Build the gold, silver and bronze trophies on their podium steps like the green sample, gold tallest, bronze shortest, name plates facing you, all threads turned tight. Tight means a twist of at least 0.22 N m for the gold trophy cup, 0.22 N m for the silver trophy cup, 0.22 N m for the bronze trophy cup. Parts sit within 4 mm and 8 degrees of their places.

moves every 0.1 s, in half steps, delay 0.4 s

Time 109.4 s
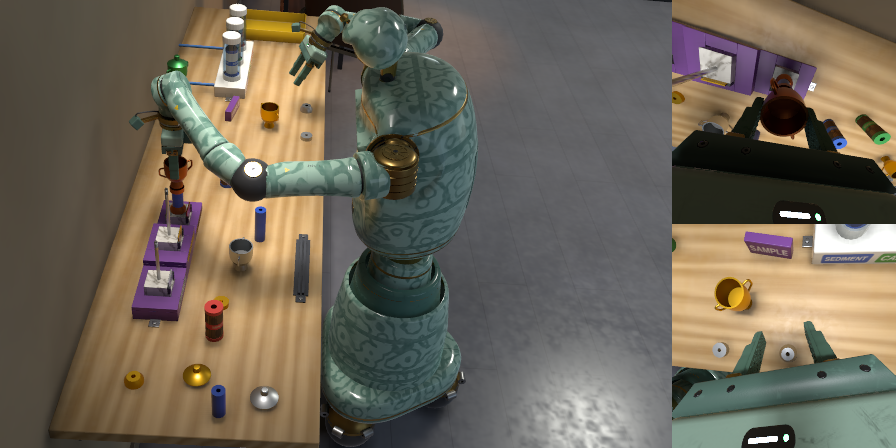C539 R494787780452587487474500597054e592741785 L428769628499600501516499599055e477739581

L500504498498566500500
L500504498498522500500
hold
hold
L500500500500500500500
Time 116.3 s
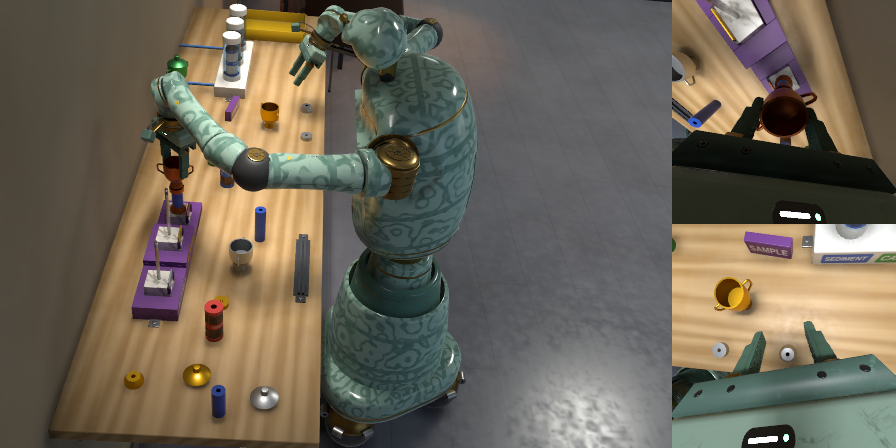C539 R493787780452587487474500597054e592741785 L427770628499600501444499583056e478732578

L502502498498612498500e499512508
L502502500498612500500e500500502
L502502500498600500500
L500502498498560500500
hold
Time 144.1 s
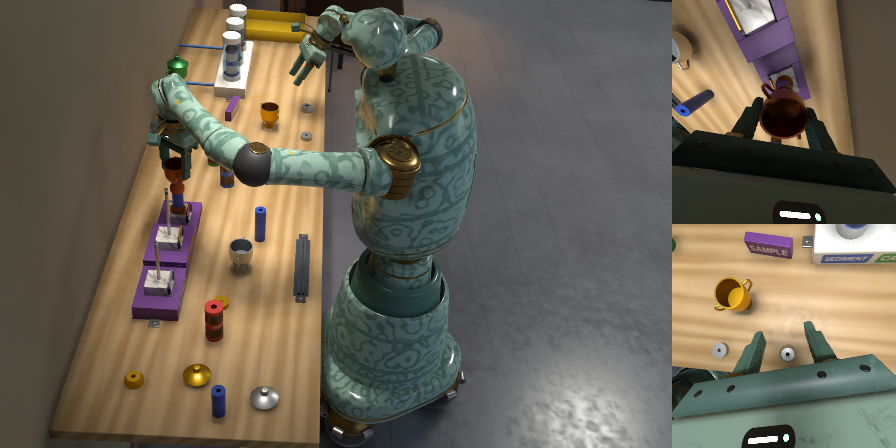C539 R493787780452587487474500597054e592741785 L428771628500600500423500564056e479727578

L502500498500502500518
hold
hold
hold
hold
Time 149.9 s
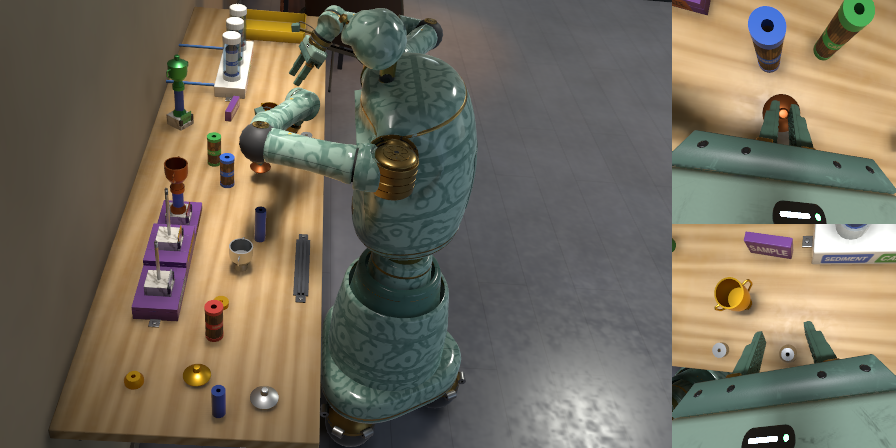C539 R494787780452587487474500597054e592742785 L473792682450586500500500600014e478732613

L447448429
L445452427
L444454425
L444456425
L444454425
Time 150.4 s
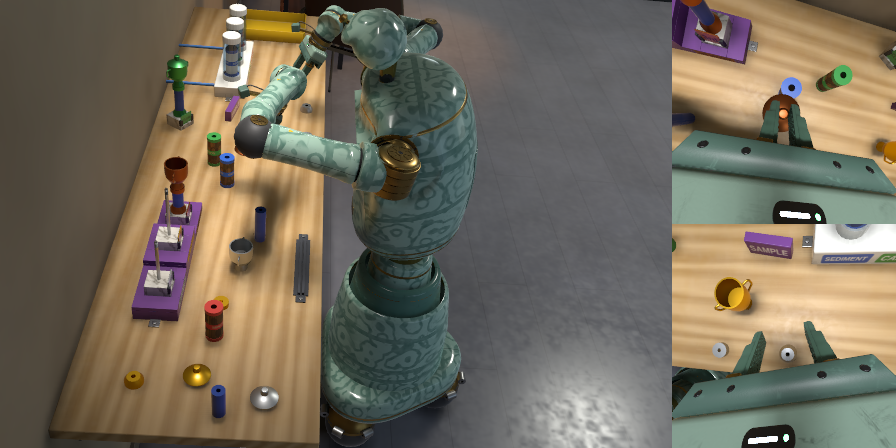C539 R493787780452587487474500597054e592742785 L461772666450587500500500600014e477723593

L444454423
L444454425
L444454425
L452472434
L464506449
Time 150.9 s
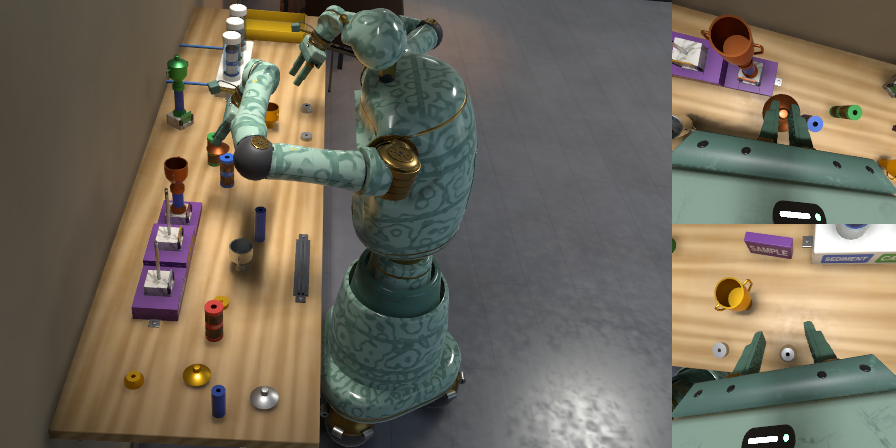C539 R493787780452587487474500597054e592742785 L446759646450587500500500600014e481723573

L477520469
L490512487
L500500498
L504498501500500498500
hold
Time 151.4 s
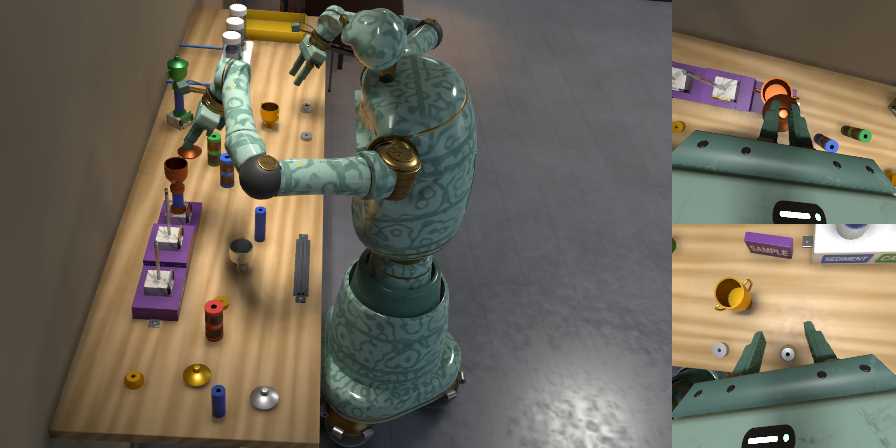C539 R493787780452587487474500597054e592742785 L433754628450586500500500600014e484727563

hold
hold
L500498500
hold
hold
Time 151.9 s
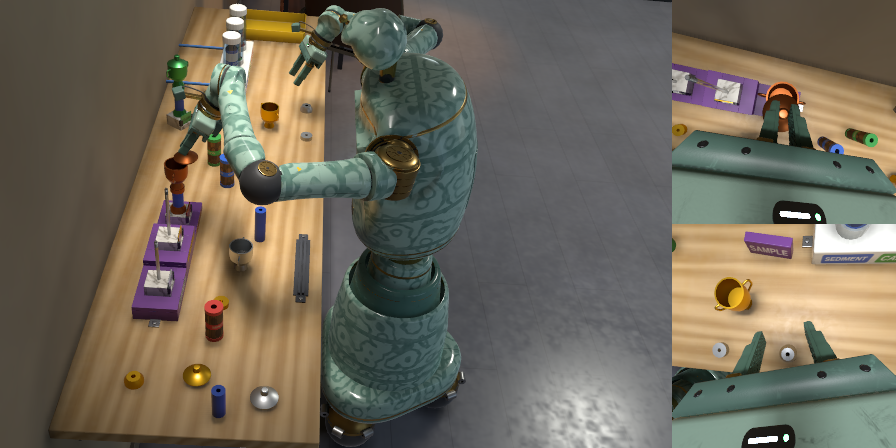C539 R493787780452587487474500597054e592742785 L432755628450587500500500600014e484727563

hold
L486504498
L471510498
L471510498
L480506499
L492506499
L498508500
L500512500e498514502
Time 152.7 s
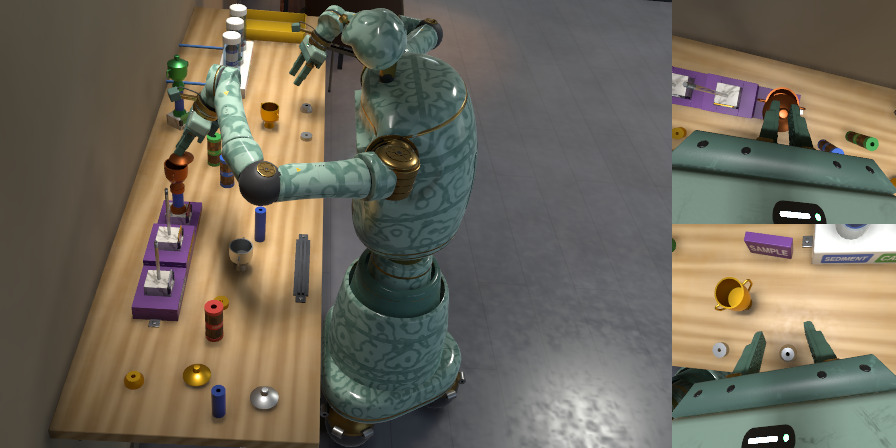C539 R493787780452587487474500597054e592742785 L428757628451587500500500600014e483729564

L502514500e500518498
L502510500
hold
hold
hold
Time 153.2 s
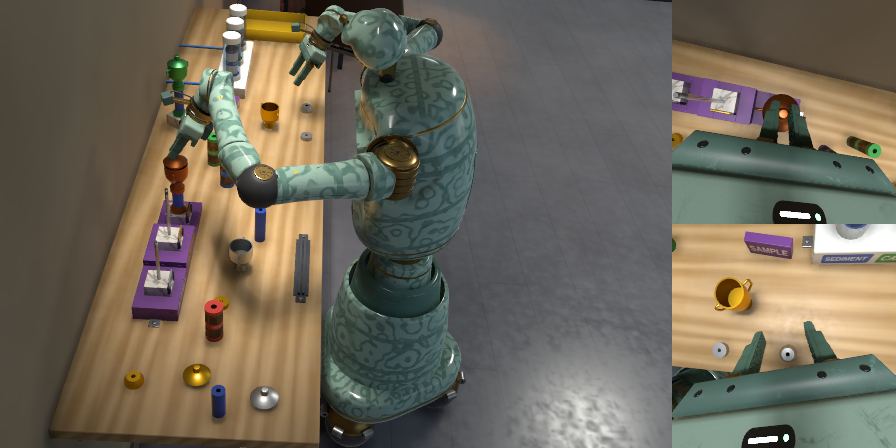C539 R493786780452587487474500597054e592741785 L426759628450587500500500600014e482732565

hold
hold
hold
hold
hold
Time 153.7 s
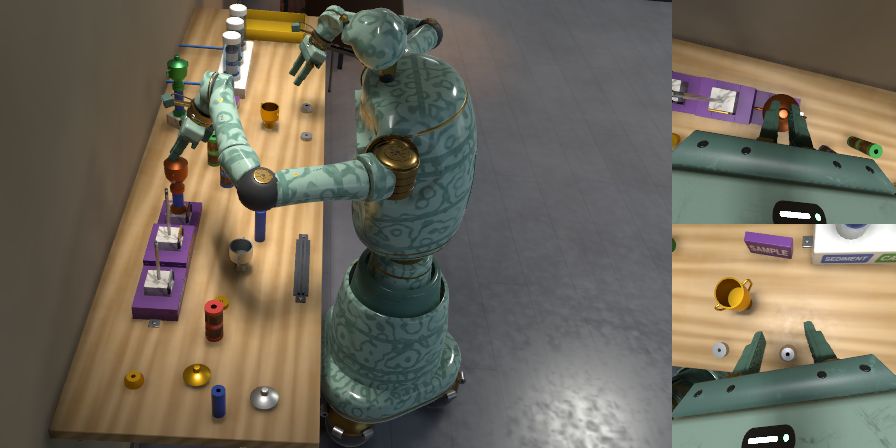C539 R494787780452587487474500597054e592742785 L426760628450587500500500600014e482732565

hold
hold
hold
L500500500500500500500
hold
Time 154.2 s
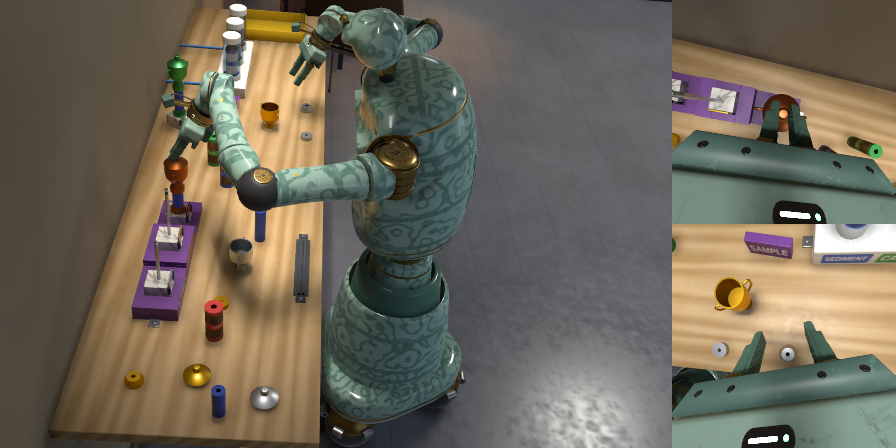C539 R494787780452587487474500597054e592742785 L426760628450587500500500600014e482732565

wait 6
R500498500500500500506 L500500500500500500520
hold
hold
R502500500 L502498500
R502502500 L502496500
R510516499 L512482498
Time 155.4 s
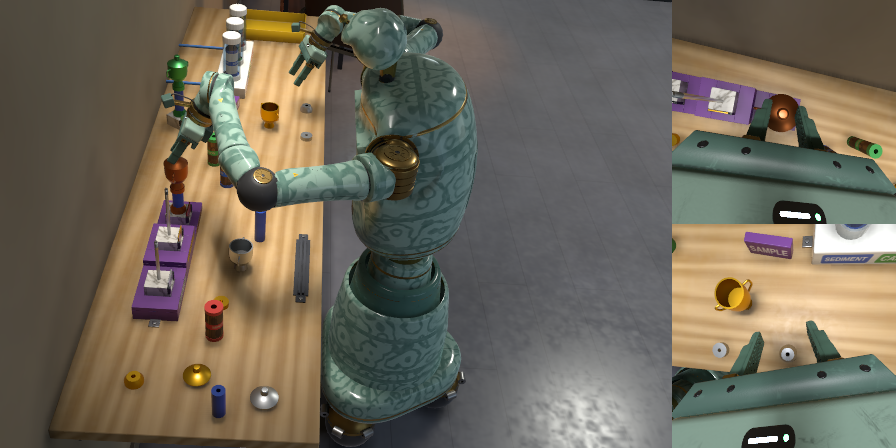C539 R493786780452587487474500597060e592742785 L426760628450587501500500600034e482732565

R522534497 L524464496
R532548497 L536476470
R538558496e529510479 L543502437
R531552493e529516479 L544520415
R523538495 L545524410
R514522500 L546524412
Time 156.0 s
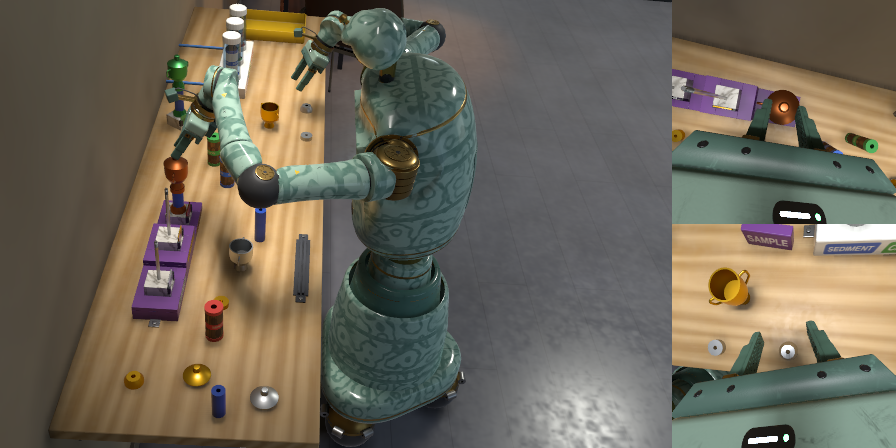C539 R498793780452587487474500597060e596742782 L431755625450587500501500600034e484729561

R506506501 L548522412
L548524412
L548526412
L547524410
L545522410
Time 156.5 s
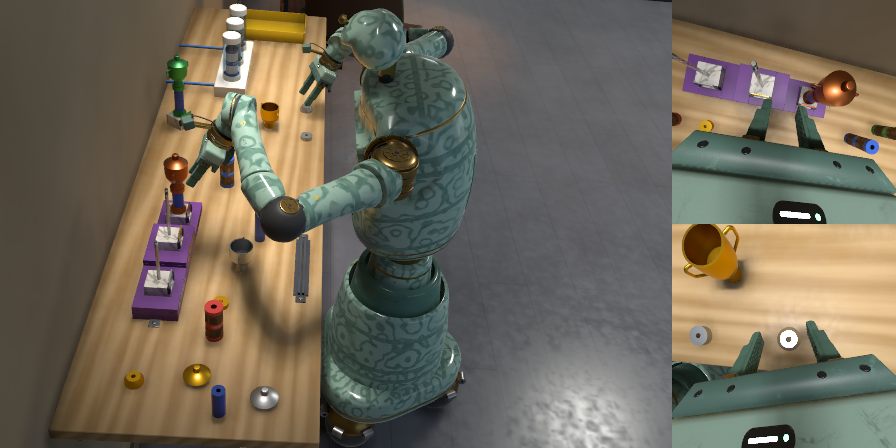C539 R503803779451586487474500597060e601744779 L443761602450586501501500600034e500734539

L546522412
L548522412
L548522412
L548522412
L546522412
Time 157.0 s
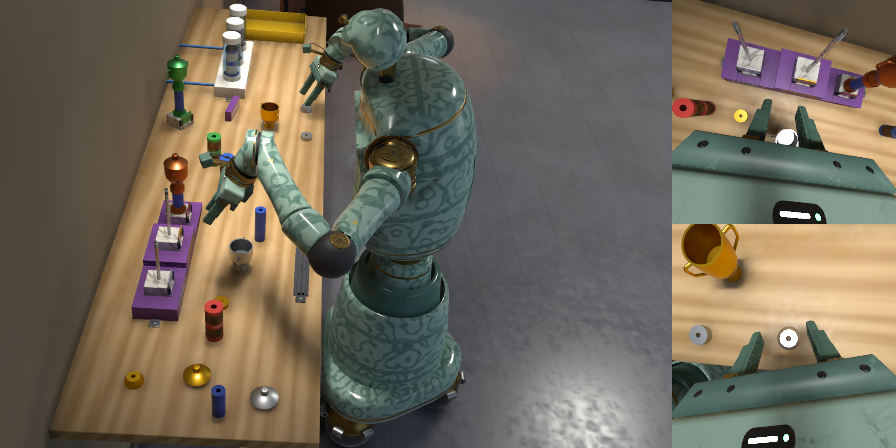C539 R503802779452587487474500597060e601744779 L456768578450586501501500600034e526738522

L546522414
L541520423
L533516438498500500500
L519510463
L506502487
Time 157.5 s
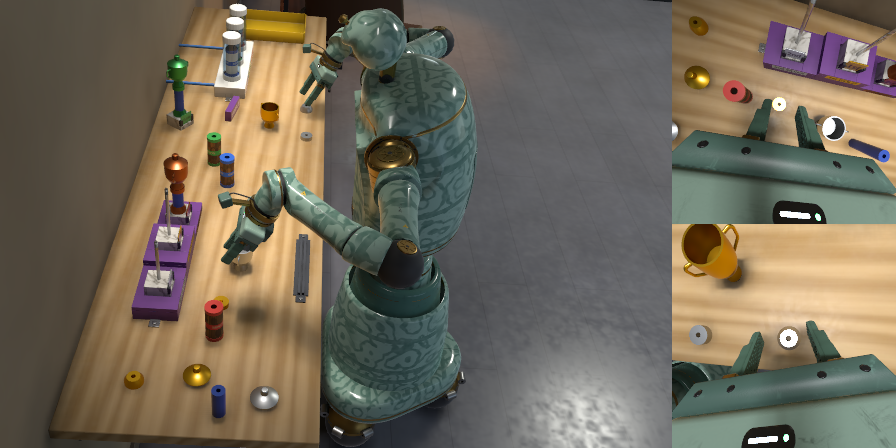C539 R503802779452587487474500597060e601744779 L468773556450587501500500600034e552735517

hold
hold
hold
hold
hold
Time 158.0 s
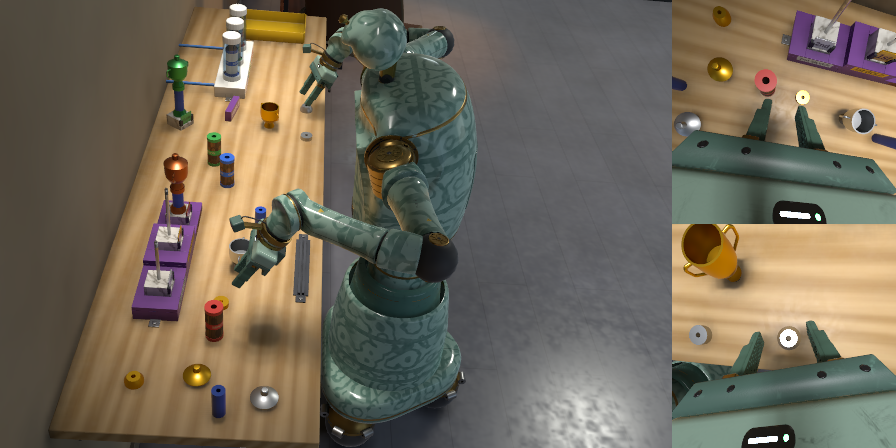C539 R503802779452587487474500597060e600744779 L473776545450586500500500600034e568731519

L502500500
hold
R502518502
R503542504
R503544504
R502532502500498500500
R502516502
hold
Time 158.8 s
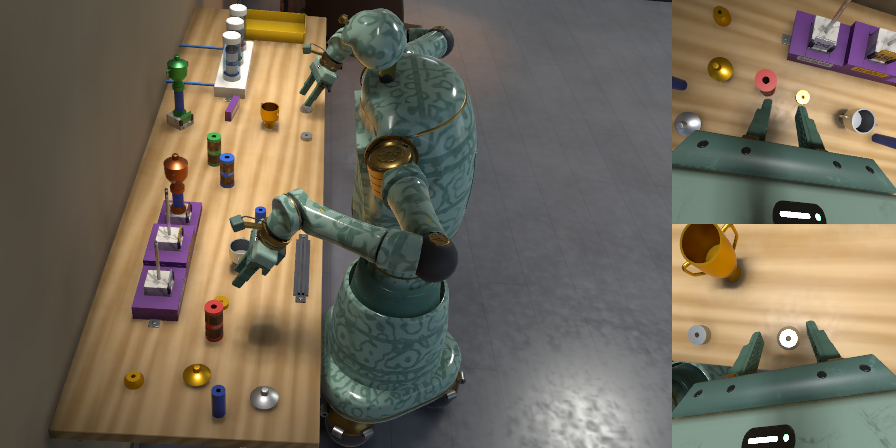C539 R503805779452587487474500597060e600745779 L474776545450587500500500600034e568731519

hold
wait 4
R500500500500500500460
R500500500500500500460
R500500500500500500460
R502500500500500500490
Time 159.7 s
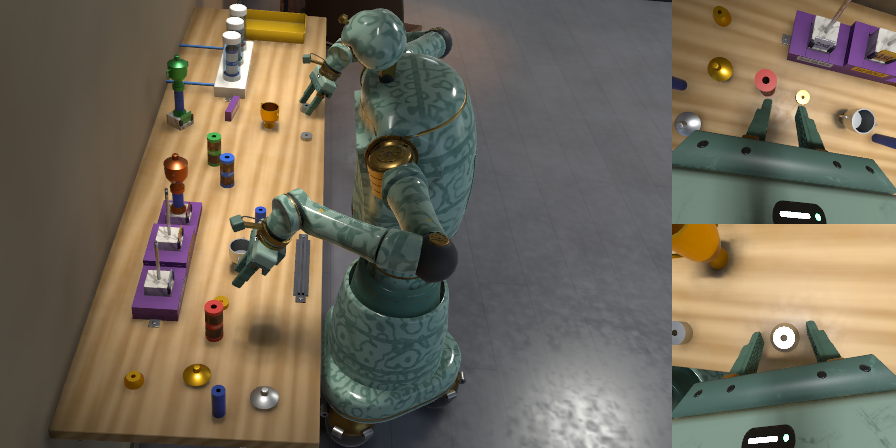C539 R504811780452587487473500596060e599746780 L473776545450587500500500600034e568731519

R500490498500500500490e504506497
R499466494500500500490 Le500510498
R496450486
R490454473 L500500500
R487470470
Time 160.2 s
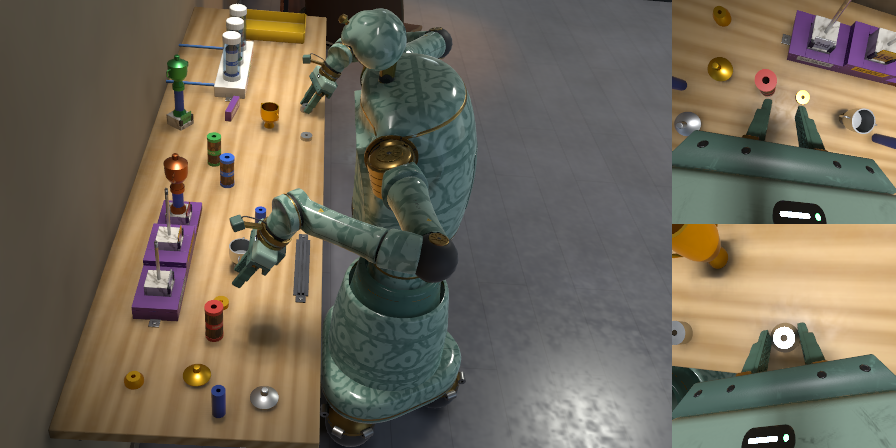C539 R504811779452587487473500596038e600746779 L473776545450587500500500600034e568731519

R493486481
hold
hold
hold
hold
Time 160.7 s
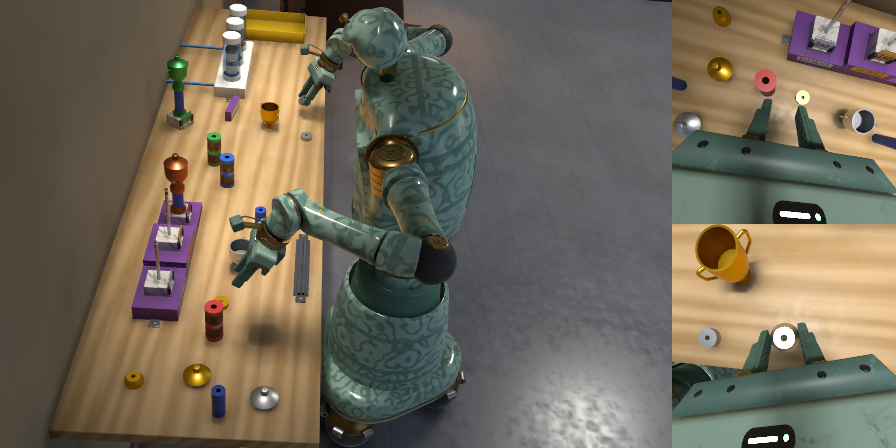C539 R501801774452587487473500596038e599744780 L473776545450587500500500600034e568732519

B501504500
B502514500
B503525500
B504536500
B505544501
B507550501
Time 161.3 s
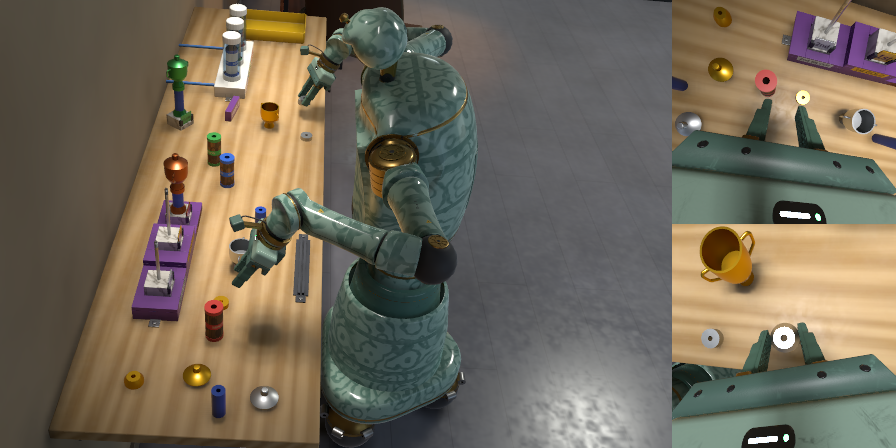C539 R501802772452587486473500596038e599744777 L473776543450586500500501600034e567732516

B507555500
B507557500
B507556501
B507552501
B506547500
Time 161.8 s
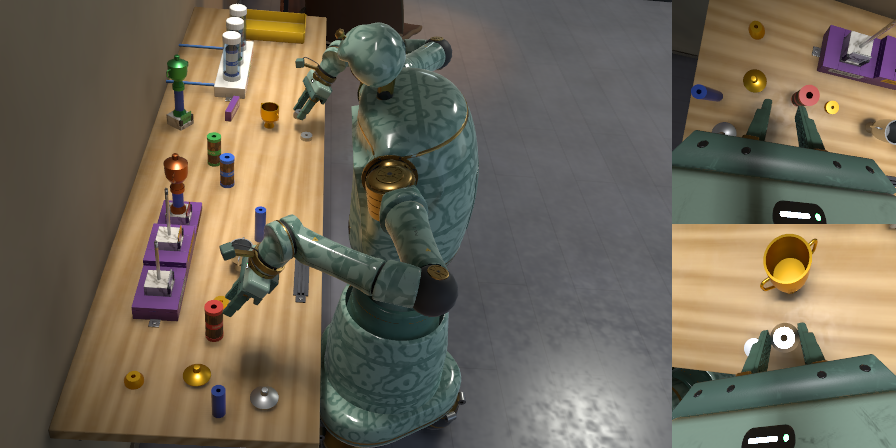C539 R498801746452587486473500596038e596744752 L470776517450587500500500600034e565732491

B505539500
B504530500
B502520500
hold
hold
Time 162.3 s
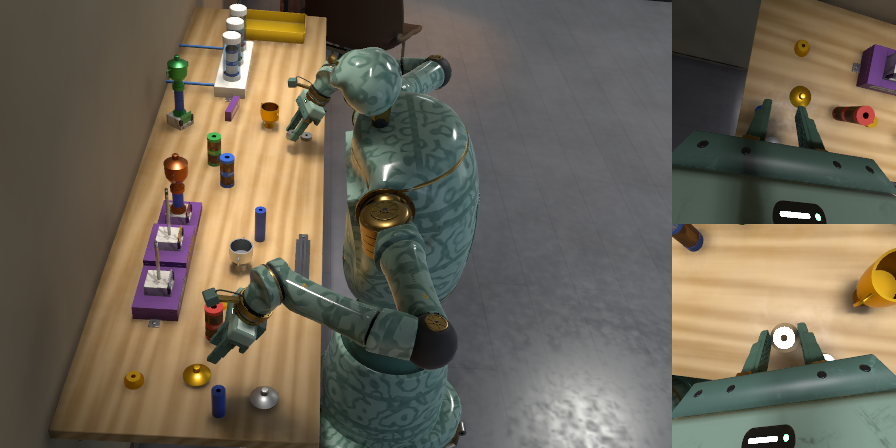C539 R494801718452587487473500596038e592744725 L467777489450587500500500600034e561732464

hold
hold
hold
hold
hold
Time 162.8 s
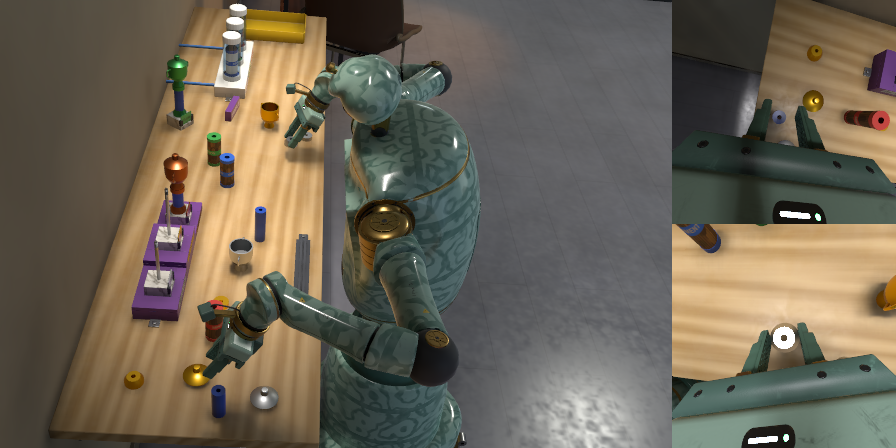C539 R494801714452587486473500596038e592744720 L466776485450586500500500600034e561732459

hold
hold
R499458496
R495416493
R487402480e485486510
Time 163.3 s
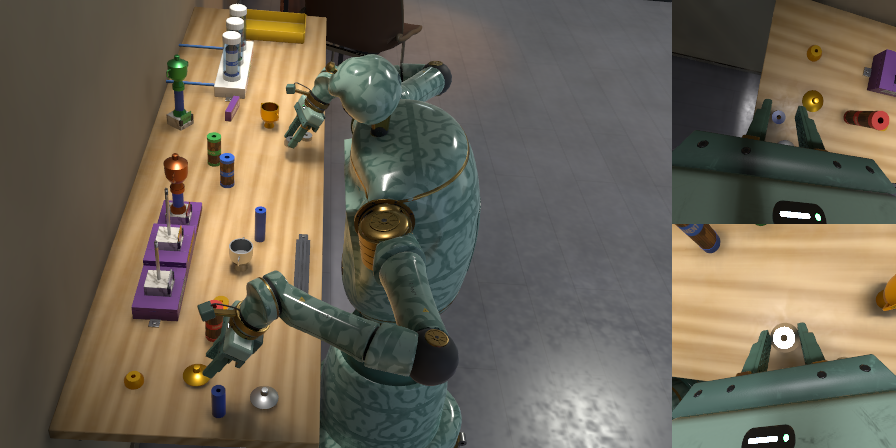C539 R494801714452587486473500596038e592744720 L466776485450587500500500600034e561732459

R475406467e469492521
R460420451e442490533
R448438435e419488542
R438462424e403488545
R435480419e391490540
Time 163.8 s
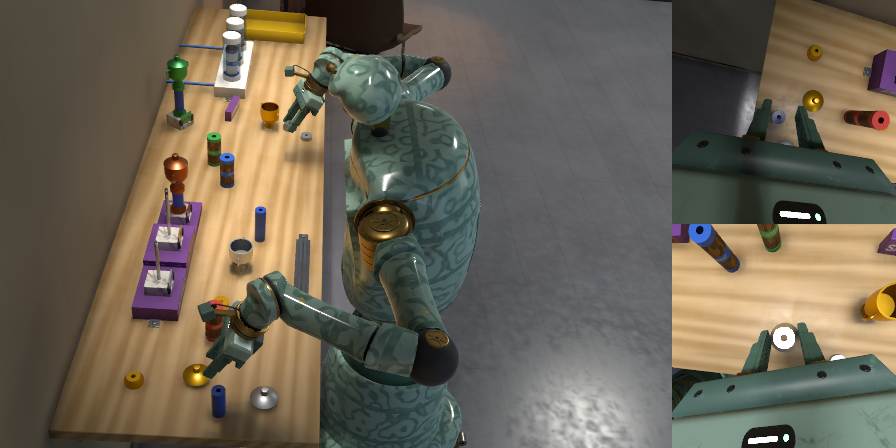C539 R491782710452587487473500596038e589740722 L466776485450587500500500600034e561732459

R437490414
R439492414
R440492412
R444492409
R448492407
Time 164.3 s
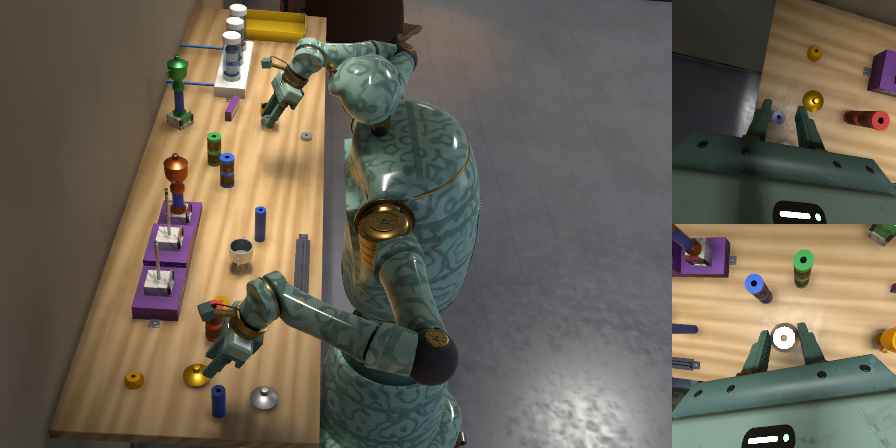C539 R474772689452587487473500596038e561737733 L466776485450586500500500600034e561732459

R452492406
R455492403
R457492401e376486444
R461492401e387482436
R465492400500500500500e396484428
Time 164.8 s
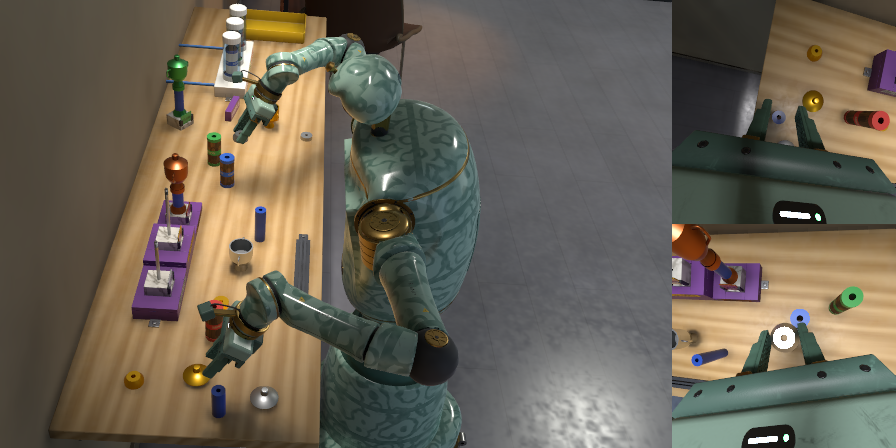C539 R458770664452587487473500596038e523734731 L466776485450587500500500600034e561732459

R467492400e405484419
R469492399
R473492397
R477492396
R479492396
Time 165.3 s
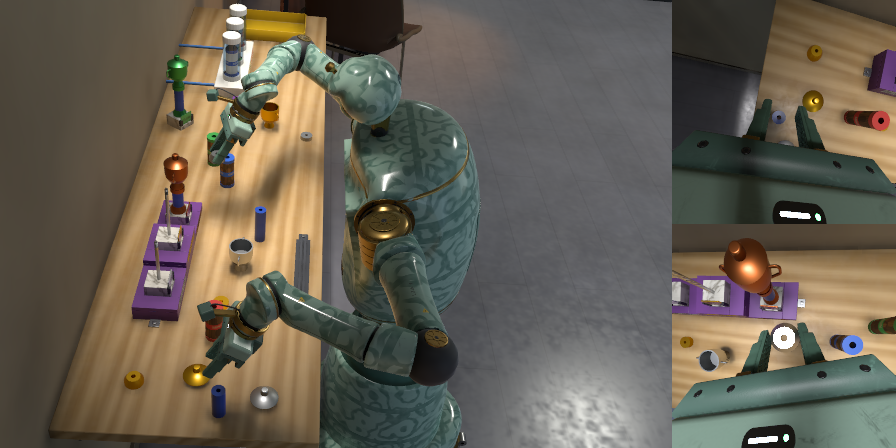C539 R447769636452587487474500596038e492730712 L466776485450587500500500600034e561732459

R481492396
R482490395
R484490395
R486492395
R488494395
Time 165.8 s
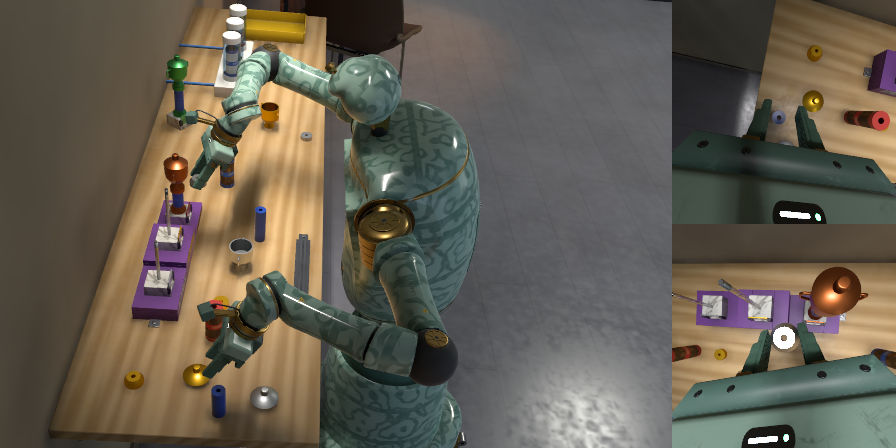C539 R440767607452587487474500596038e475726685 L466776485450587500500500600034e561732459

R493492396
R495492398
R495492410
R495494428
R498496460
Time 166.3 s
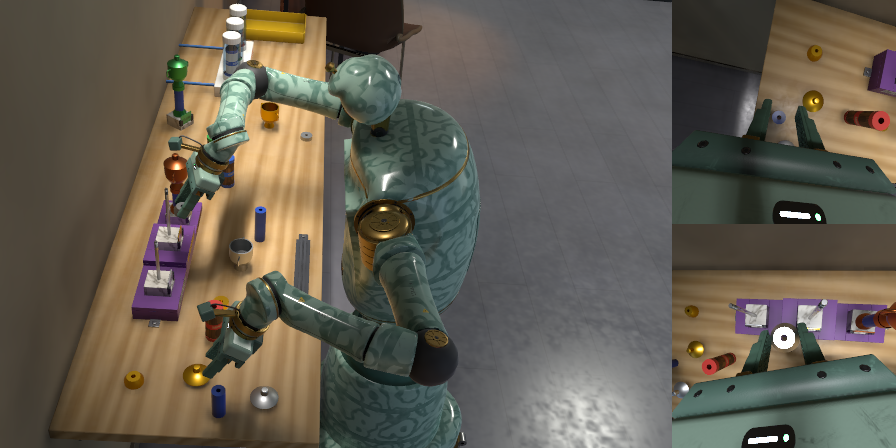C539 R436765578452587487474499597038e469723656 L466776485450587500500500600034e561732459

hold
hold
hold
hold
hold
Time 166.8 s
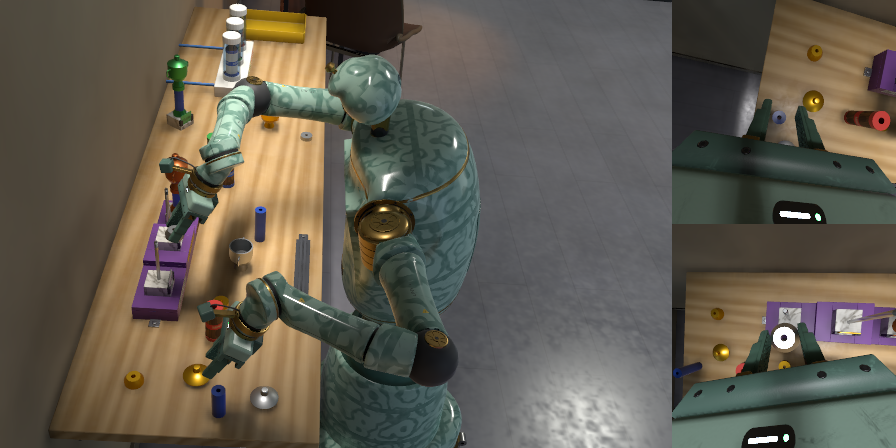C539 R435764562452587487474500596038e471723640 L466776484450587500500500600034e561732459

hold
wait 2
R473504498
R450510493
R454510493
R469508495
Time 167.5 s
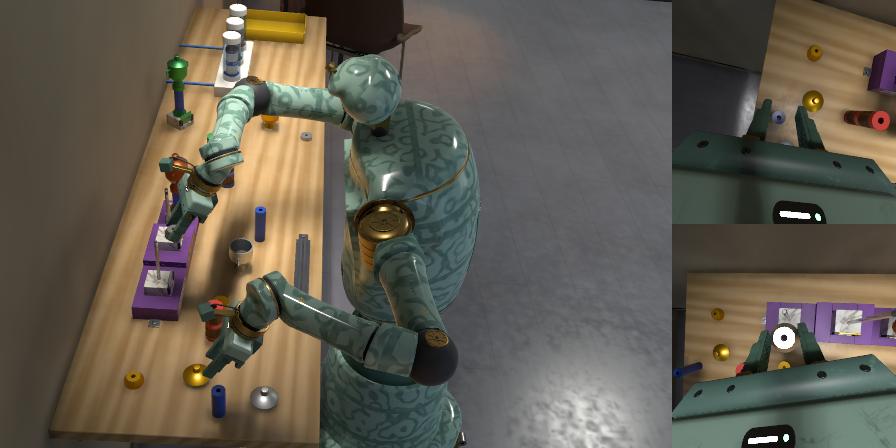C539 R435764562452587487473500596038e471723641 L466776484450587500500500600034e561732459

R486506498
R496506501
R500508502
R500516502
R500538500
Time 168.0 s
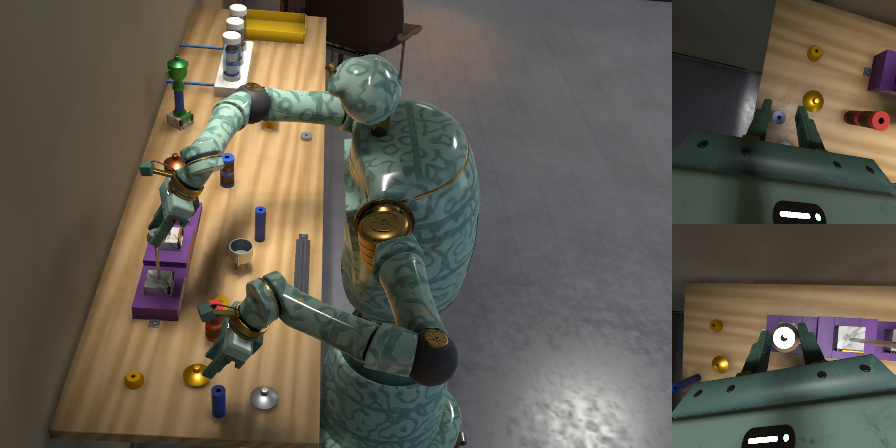C539 R425767561452587487473500596038e472726637 L466776484450587500500500600034e561732459

R500560500
R500570500
R500572500e498532500
R500572502500502500500
R502568502500502500490
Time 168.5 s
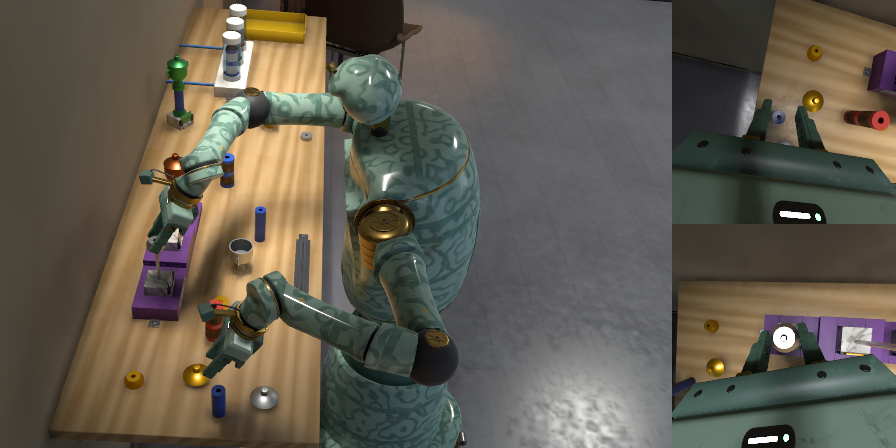C539 R425776561452587487473500596038e471731637 L466776484450587500500500600034e561732459

R502550500500500500490
R502530500500500500490
hold
hold
hold
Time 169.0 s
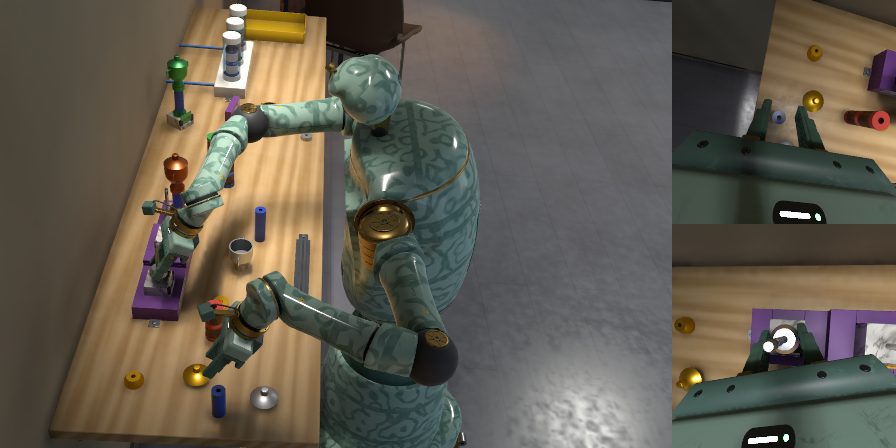C539 R425794561452587487474500597036e471740637 L466776484450587500500500600034e561732459

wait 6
R502498502
hold
hold
R502500502500500500518 L502498500500500500516
hold
hold
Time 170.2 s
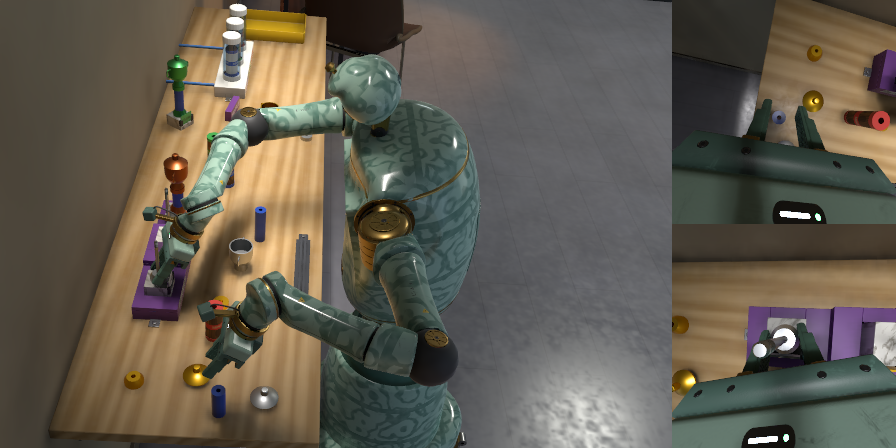C539 R425796561451587487474500597036e471741637 L466776484450587500500500600034e561732459

hold
R502498502
hold
R513476504 L502510502501500490500
R534438511 L506528501500500472500
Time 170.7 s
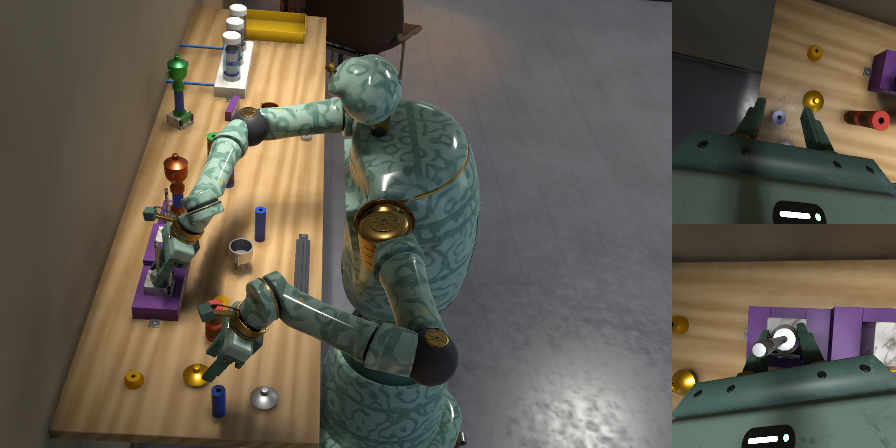C539 R425796561451586487474500597054e471741637 L466776484450587500500500600050e561732459

R541430532500498500500 L510542502499500456500
R534456564 L512552502500500445500
R523482590500498498500 L510548502500500447500
R519494600500496498500 L510538502500500458500
R519496604502496500500 L508522501498500474500
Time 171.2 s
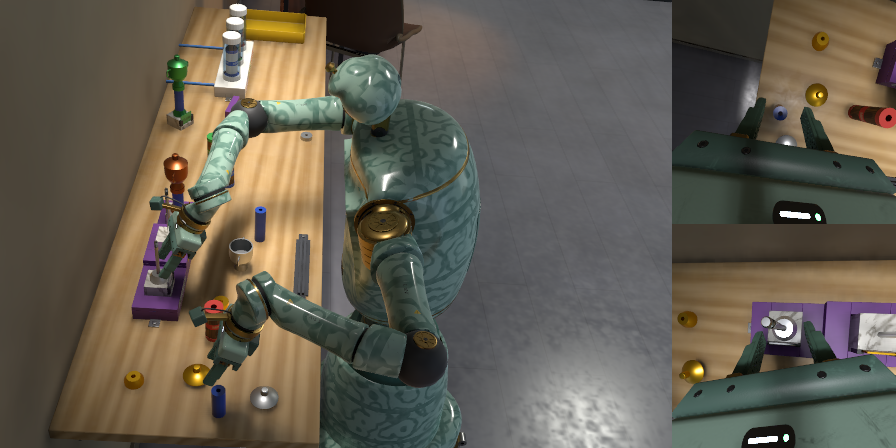C539 R431786564451586487473500596054e470734643 L468782484468595500500500600050e552733457

R522498606502496500500 L504508499498500488500
R521498604500496500500
R521500604500496500500
R524500606502496498500 L502498502
R524498606502496498500
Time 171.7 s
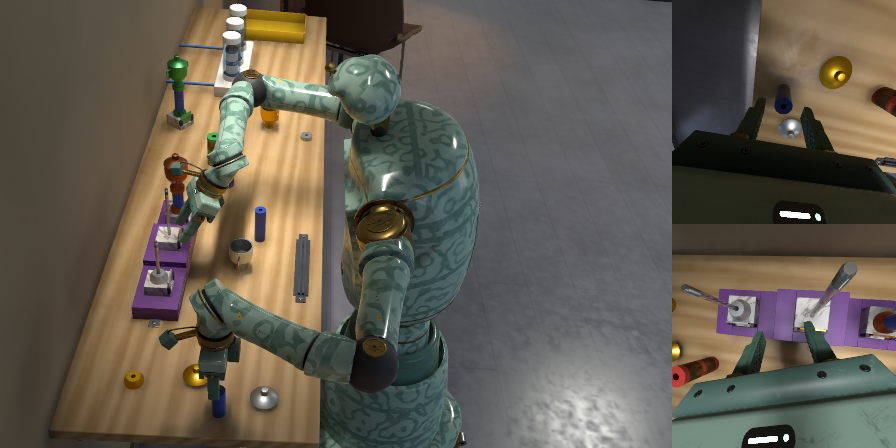C539 R437783591452586485470500595054e470731671 L470791484500600500500500600050e536738458

R525498603502496500500
R525500603502496500500
R525500603500496500500
R527498603500496500500
R529498603502496500500
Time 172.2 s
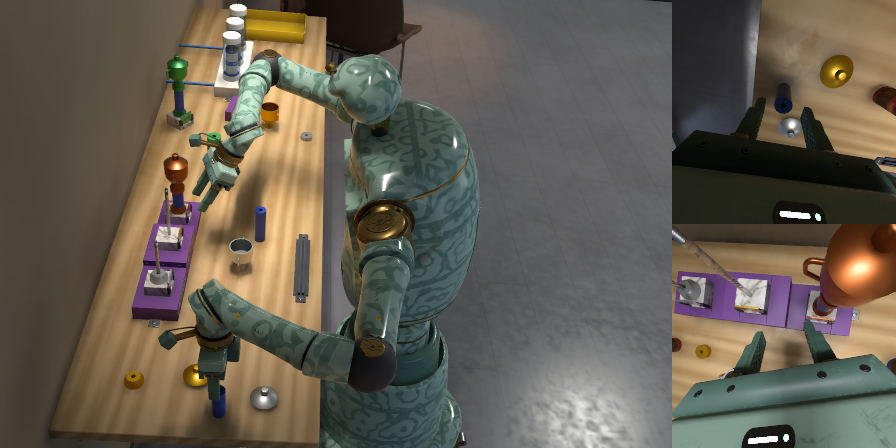C539 R443783616453586483467500594054e478732694 L470791485500600500500500600050e536738458

R529500601502496498500
R529498601500496498500
R531498601500496500500
R533498600502496500500
R533498598502496500500
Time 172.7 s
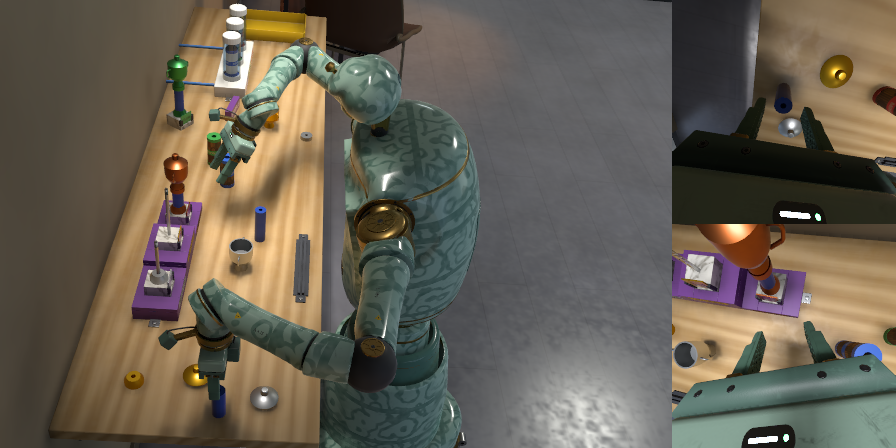C539 R451782645453586481463500593054e501734720 L470791485500600500500500600050e536738458

R533498598500496500500
R533498598500496500500
R535498598500496500500e599510501
R537498598500496498500
R537498598500496500500
